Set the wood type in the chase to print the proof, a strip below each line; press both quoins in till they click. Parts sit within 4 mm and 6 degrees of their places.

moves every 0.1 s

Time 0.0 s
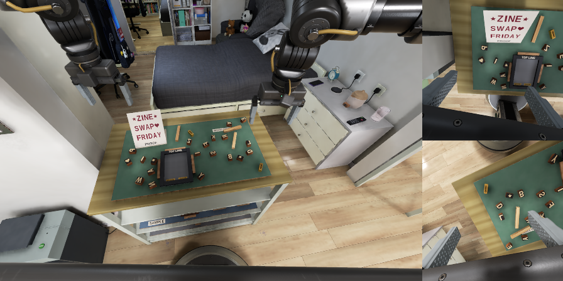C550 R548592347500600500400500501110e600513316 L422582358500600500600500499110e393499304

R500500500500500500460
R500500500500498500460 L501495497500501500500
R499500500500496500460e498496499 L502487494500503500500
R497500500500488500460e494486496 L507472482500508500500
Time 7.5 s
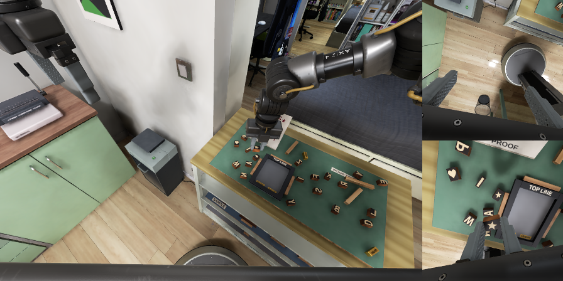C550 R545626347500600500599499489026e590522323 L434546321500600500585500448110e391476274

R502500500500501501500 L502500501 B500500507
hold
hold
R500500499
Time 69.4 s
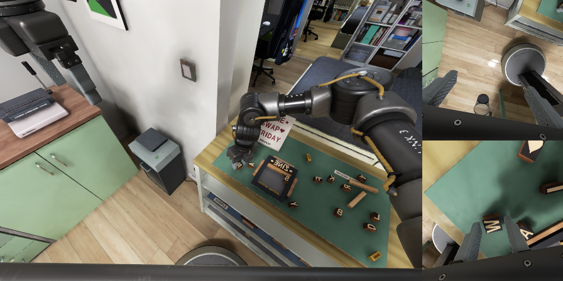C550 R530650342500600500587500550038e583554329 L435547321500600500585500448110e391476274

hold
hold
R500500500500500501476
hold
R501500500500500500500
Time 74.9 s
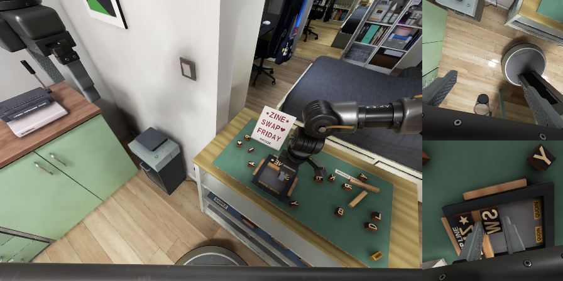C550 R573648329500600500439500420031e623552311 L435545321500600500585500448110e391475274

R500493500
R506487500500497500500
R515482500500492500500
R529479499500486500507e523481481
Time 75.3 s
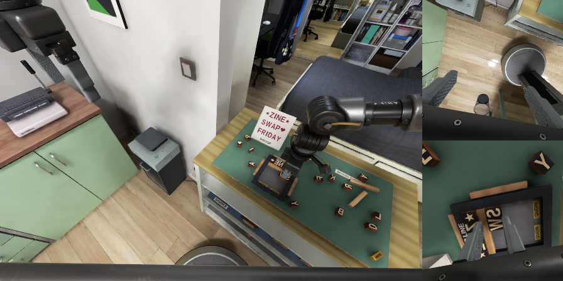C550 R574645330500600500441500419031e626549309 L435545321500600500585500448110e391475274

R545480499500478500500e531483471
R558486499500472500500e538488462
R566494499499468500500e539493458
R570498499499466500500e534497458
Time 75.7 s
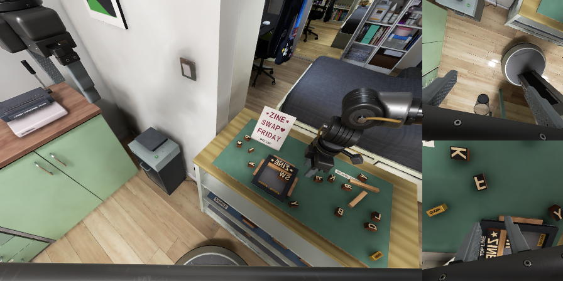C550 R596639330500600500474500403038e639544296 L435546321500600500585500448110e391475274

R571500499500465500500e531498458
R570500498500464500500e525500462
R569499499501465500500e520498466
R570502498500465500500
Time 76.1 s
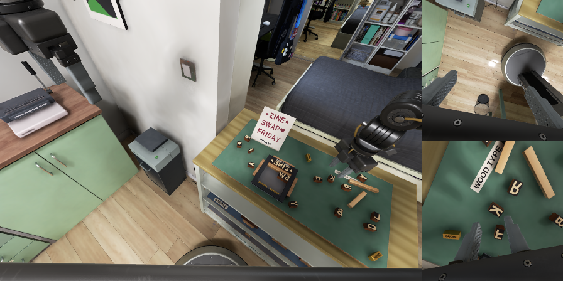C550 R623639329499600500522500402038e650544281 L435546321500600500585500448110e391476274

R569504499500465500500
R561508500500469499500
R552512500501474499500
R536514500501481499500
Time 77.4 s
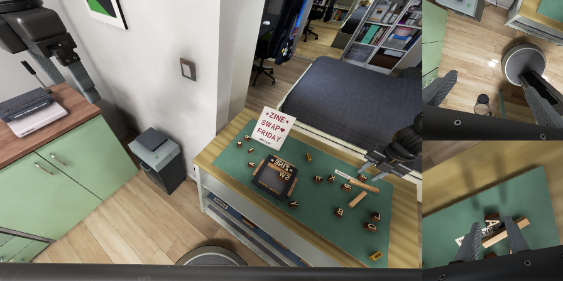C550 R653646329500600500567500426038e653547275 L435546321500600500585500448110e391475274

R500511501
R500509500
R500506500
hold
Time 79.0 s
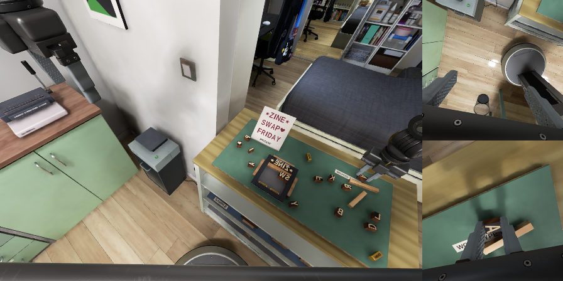C550 R653649329500600500567500426026e652549276 L435546321500600500585500448110e391475274

R495479500500497500500
R487474500500493500500
R470475501500483500500
R452481503500473501500
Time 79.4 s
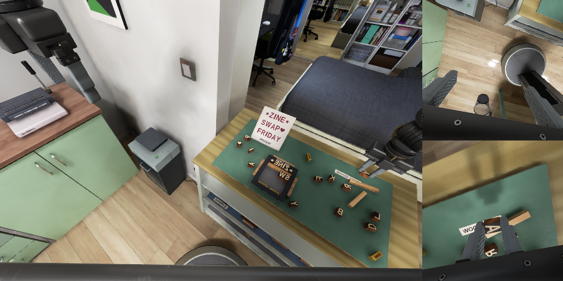C550 R648641329500600500575500434026e653545274 L435546321500600500585500448110e391475274

R436489504500463501500
R427496505500458500500
R423500504500455500500
R422500504500455501500e476493539
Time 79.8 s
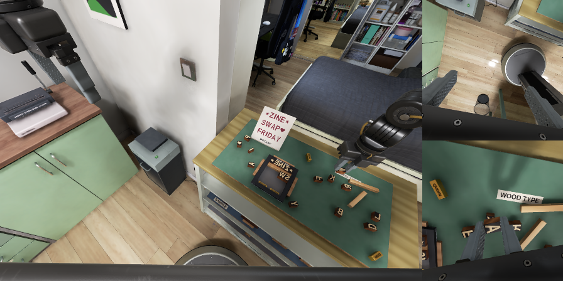C550 R625638331501600500597500475026e648543283 L435546321500600500585500448110e391475274

R422499504500455501500e470492543
R421499504500455501500e461493548
R423501504500456500500e457496548
R425501504500457501500e453497546
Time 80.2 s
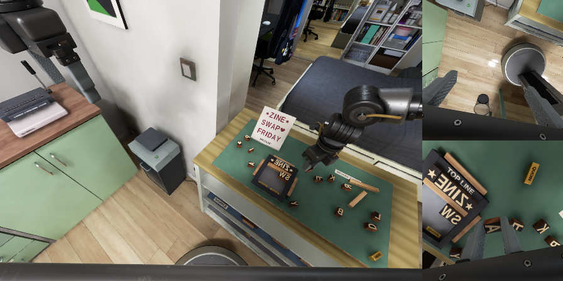C550 R590638332500600500590500543026e634540301 L435546321500600500585500448110e391475274

R434505503500462501500
R445509502500469501500
R465511502500480500500
R481509501500489500500
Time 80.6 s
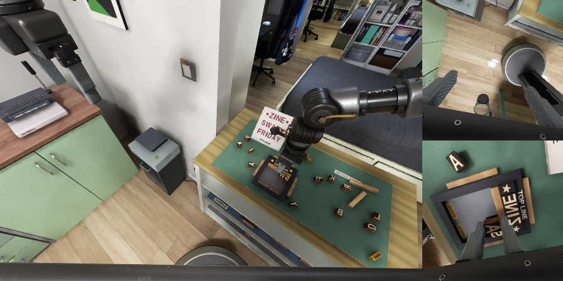C550 R568641333500600500563500578026e618542315 L435547321500600500585500448110e391476274

R494505500
R499502500
hold
hold
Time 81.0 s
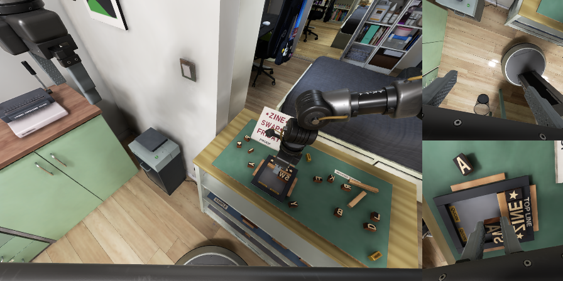C550 R566643333500600500560500580026e616543316 L435546321500600500585500448110e391476274

hold
R501503500
R501507500
R501511500
R501513500
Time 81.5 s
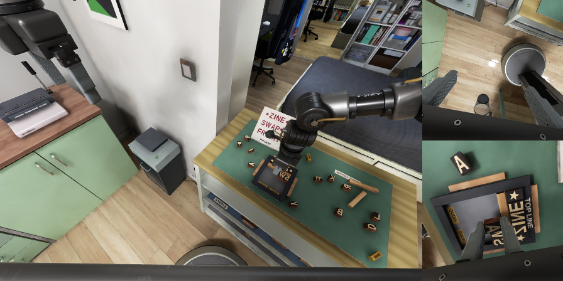C550 R567645333500600500561500580026e616545316 L435546321500600500585500448110e391476274

R501512500
R501510500
R502506500
R503502500
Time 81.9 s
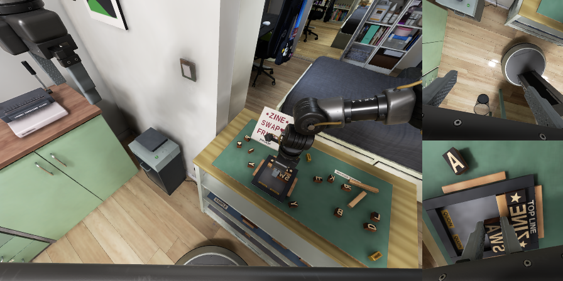C550 R567649333500600500561500580026e616548316 L435546321500600500585500448110e391476274

hold
hold
R501500500500500500500
hold
hold
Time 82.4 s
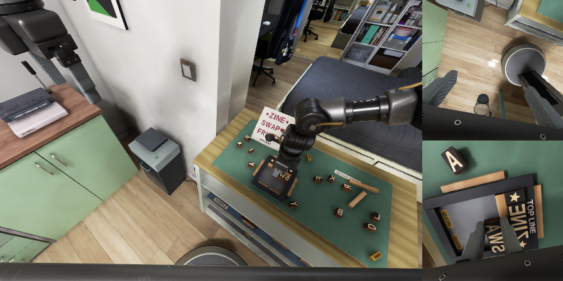C550 R568649333499600500561500580026e617548316 L435546321500600500585500448110e391476274

R501500500500500500510
R501500500500500500505
hold
hold
R501498501
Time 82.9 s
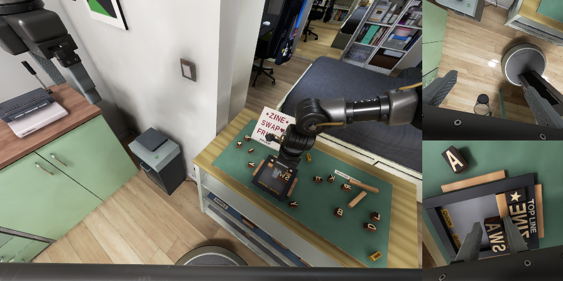C550 R568649333499600500561501580035e617548316 L435546321500600500585500448110e391476274

R501493501500501499500
R498485507500507499500
R492478515501516499500
R485477528502529499507e481485510
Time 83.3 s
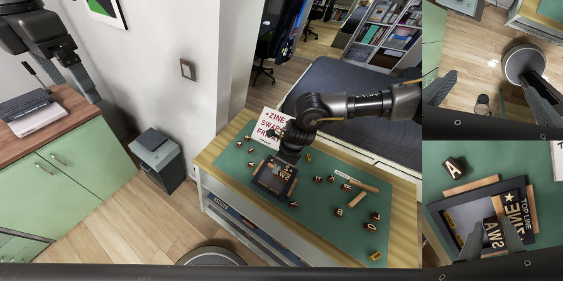C550 R567644336500600500568500573031e615545316 L435546321500600500585500448110e391476274

R479482540502542499500e471490515
R473489550503552499500
R471496555503557499500
R471500556504559499500
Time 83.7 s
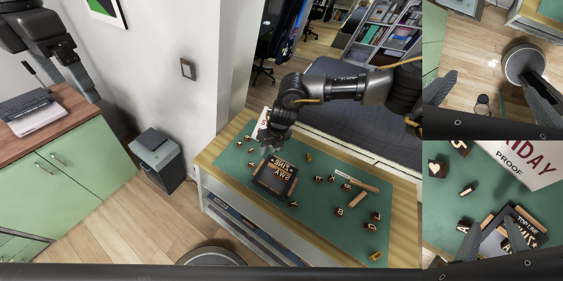C550 R557639354502600503599497517038e602543323 L435546321500600500585500448110e391475274

R472502555505559500500
R474505550505555500500e445510514
R477510545505548500500e446512512
R483513534505535500500e457514508
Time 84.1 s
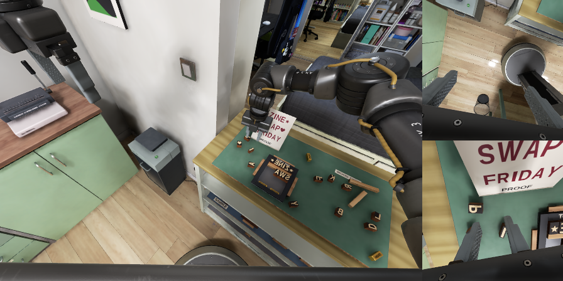C550 R548640372505600505587498451038e581548329 L435546321500600500585500448110e391475274

R490514520503520500500
R496510509502509500500
hold
hold
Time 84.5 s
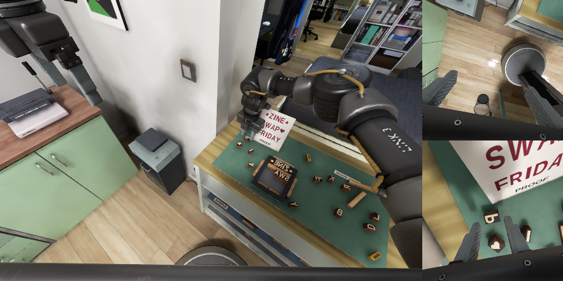C550 R544646379507600506572500430038e573553330 L435547321500600500585500448110e391476274

hold
R500500500
hold
R501503500
R500506500500501500500
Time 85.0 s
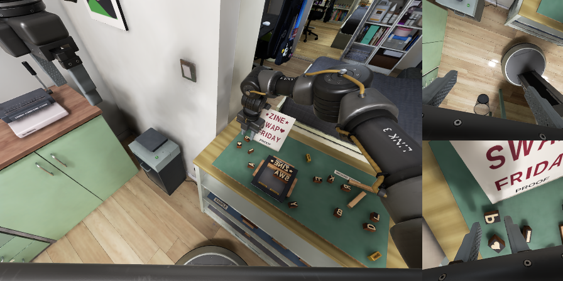C550 R544646379507600507572500430038e573554330 L435547321500600500585500448110e391476274

R500510500
R499511500
R500509500
R500506500
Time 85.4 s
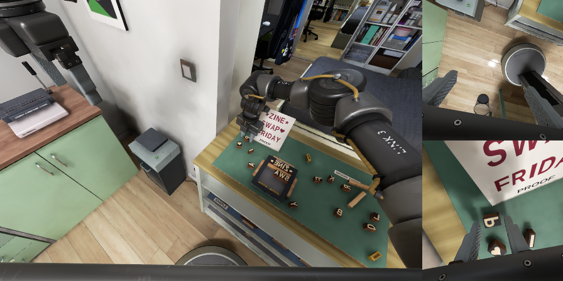C550 R544650379507600507571500430038e572556330 L435547321500600500585500448110e391476274

hold
hold
hold
R500500500500500500476
hold
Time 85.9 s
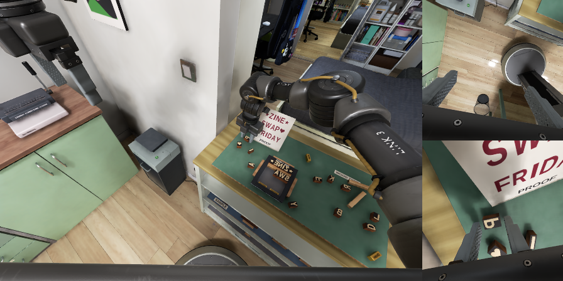C550 R544651379507600507571500430038e572557330 L435547321500600500585500448110e391476274

R500500500
hold
hold
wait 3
R500494500
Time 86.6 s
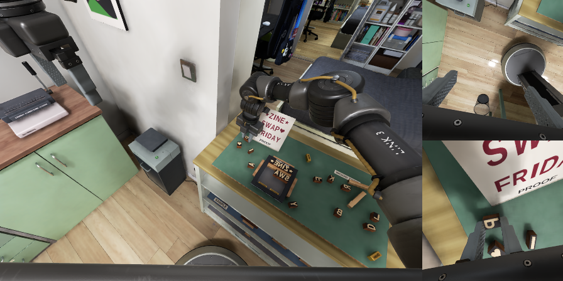C550 R544651379507600507571500430026e572557330 L435547321500600500585500448110e391476274

R500488499
R501480497500503500500
R504476491500508501500
R510477479500520501500e527479498
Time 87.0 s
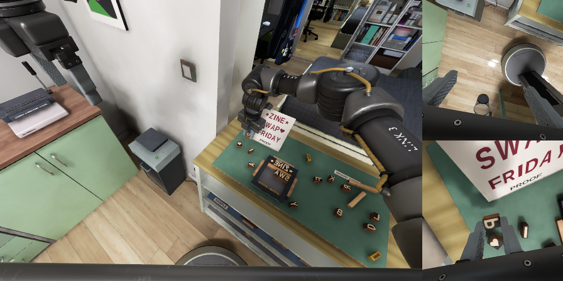C550 R545643377507600507566501425026e576552330 L435547321500600500585500448110e391476274

R516482465499533502500e535477495 Le500500500
R522490452498545501500e542479492
R525497445498552501500e541484490
R527501440498557500500e541489488
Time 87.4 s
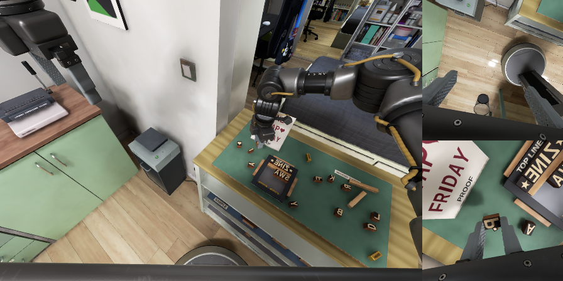C550 R553639359507600502510501400026e591545327 L435547321500600500585500448110e391476274

R526501440498557500500e540490486
R524505444498552499500e534499487
R521508453498543498500e528505489
R513509469498529499500e517507493
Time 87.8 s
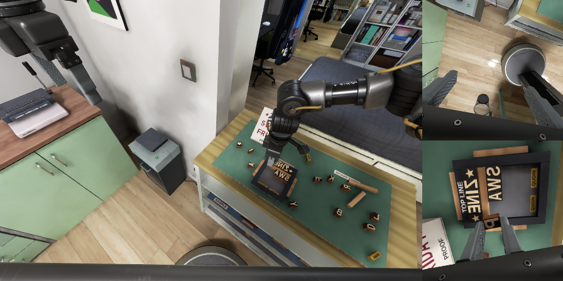C550 R562642339508600495447500415026e605543322 L435547321500600500585500448110e391476275

R507509483499516499500e511509496
R502505494e504504499
R500503498500502500500
R500500500
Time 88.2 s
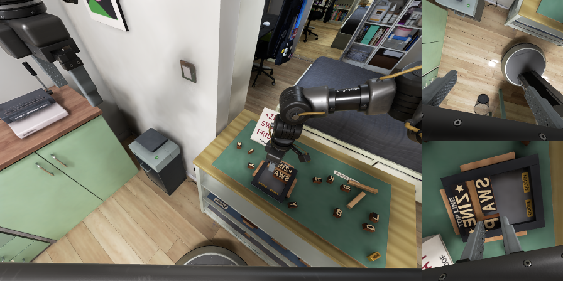C550 R563644336507600494439500420026e607546321 L435548321500600500585500448110e391476275

hold
hold
R500503500
R500507501
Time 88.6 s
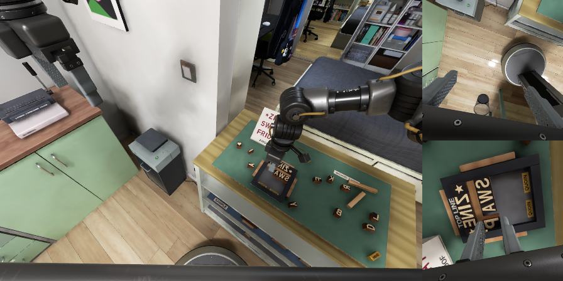C550 R563644336507600494439500421026e607546321 L435548321500600500585500448110e390476275

R501511500
R501513500
R501513500
R501510501
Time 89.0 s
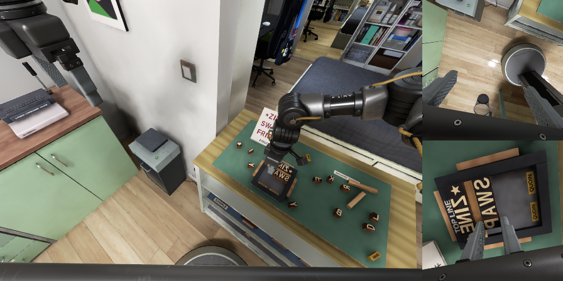C550 R564649336507600494439500420026e607550321 L435548321500600500585500448110e390476275

R502506500
R503502499
hold
hold
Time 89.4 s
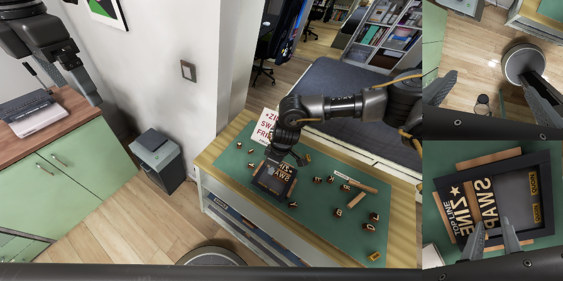C550 R564650336507600494439499420026e608551321 L435548321500600500585500448110e390476275

hold
R501500499500500499510
R501500499500500499505
hold
R501500500
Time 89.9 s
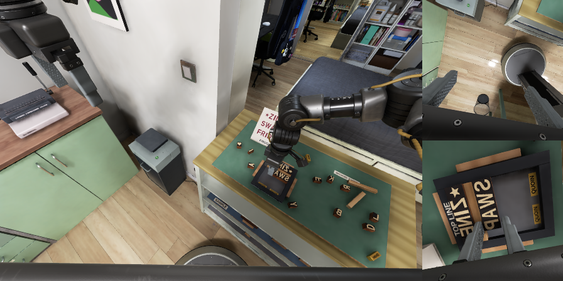C550 R564650336508600494439500420031e608551321 L435548321500600500585500448110e390476275

hold
hold
R500497500
R499493501
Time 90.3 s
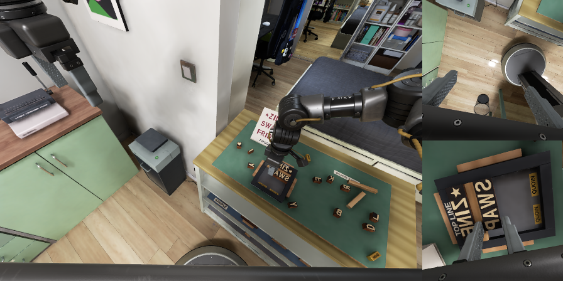C550 R565650336508600494439500420031e608551321 L435548321500600500585500448110e390476275

R495486506500498501500
R488481514500494502500
R476479526500488502507
R465484539501483503500
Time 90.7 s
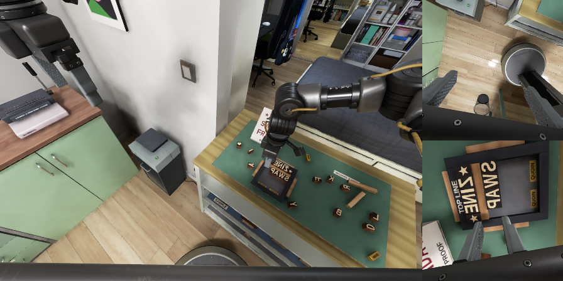C550 R558643343506600495448499414031e604546323 L435548321500600500585500448110e390476275

R456490550501479504500e453491516
R451497556502476505500e445496516
R453503553502477504500
R460509545503480503500
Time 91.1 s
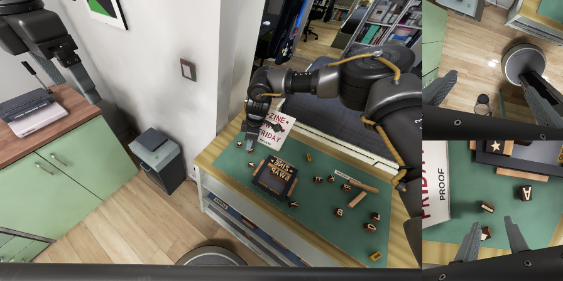C550 R540641364501600498477498403038e583544328 L435547321500600500585500448110e391476274

R472513532503485502500
R483513519502491502500
R493509509501496501500
hold
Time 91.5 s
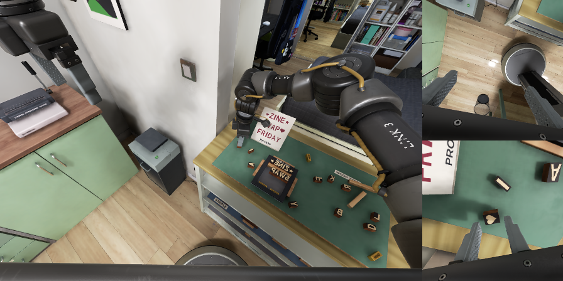C550 R534645371500600499488499401038e571548330 L435547321500600500585500448110e391476274

hold
hold
hold
R500503500500501500500
R500506500
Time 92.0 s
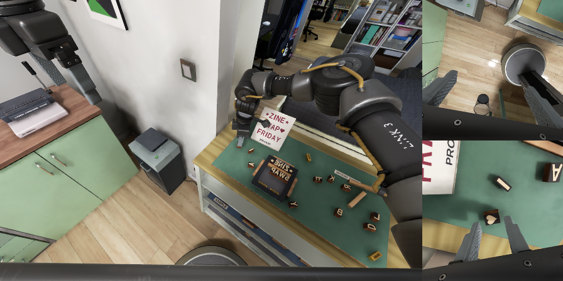C550 R534646371500600500488500401038e571549330 L435547321500600500585500448110e391476274

R500510500500502500500
R500511501
R500510500
R500506500
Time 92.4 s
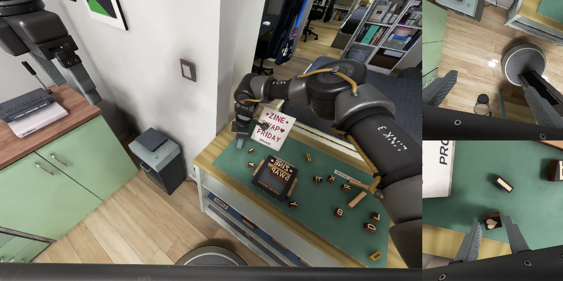C550 R534649371500600500486500401038e570552330 L435547321500600500585500448110e391476274

R500503500
hold
R500500499
R500499499500500500476
hold
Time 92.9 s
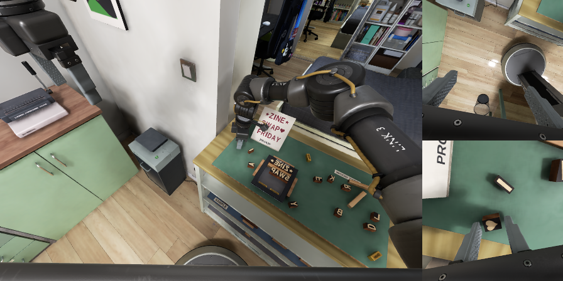C550 R534651371500600500486500401038e570552330 L435547321500600500585500448110e391476274

hold
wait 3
R500500500
hold
hold
